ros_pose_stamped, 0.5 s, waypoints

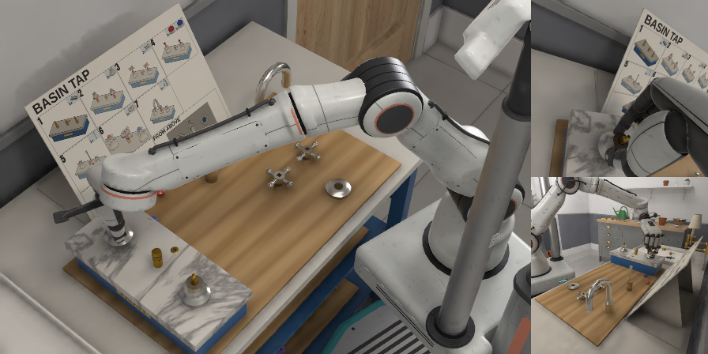R 420 582 127, 0 0 -100, 97 -24 0, 10, tips 21 45 176, 22 87 178, 9 64 89, -15 61 79, -31 60 72. Camera -523 920 1352, 54 -39 -75, -58 -82 1
pose: {position: {x: 0.4200, y: 0.5817, z: 0.1273}, orientation: {x: 0.789, y: 0.615, z: 0.002, w: 0.000}}
gripper: {position: 0.0099}
thumb: {thumb_x: 0.0206, thumb_y: 0.0446, thumb_z: 0.1761}
index: {index_x: 0.0219, index_y: 0.0875, index_z: 0.1782}
middle: {middle_x: 0.0092, middle_y: 0.0642, middle_z: 0.0891}
ring: {ring_x: -0.0147, ring_y: 0.0607, ring_z: 0.0793}
little: {little_x: -0.0312, little_y: 0.0598, little_z: 0.0724}

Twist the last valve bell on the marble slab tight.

pose: {position: {x: 0.4204, y: 0.5820, z: 0.1272}, orientation: {x: 0.786, y: 0.618, z: 0.004, w: 0.000}}
gripper: {position: 0.0000}
thumb: {thumb_x: 0.0263, thumb_y: 0.0686, thumb_z: 0.1681}
index: {index_x: 0.0262, index_y: 0.0601, index_z: 0.1681}
middle: {middle_x: 0.0091, middle_y: 0.0644, middle_z: 0.0892}
ring: {ring_x: -0.0142, ring_y: 0.0605, ring_z: 0.0792}
little: {little_x: -0.0301, little_y: 0.0590, little_z: 0.0724}
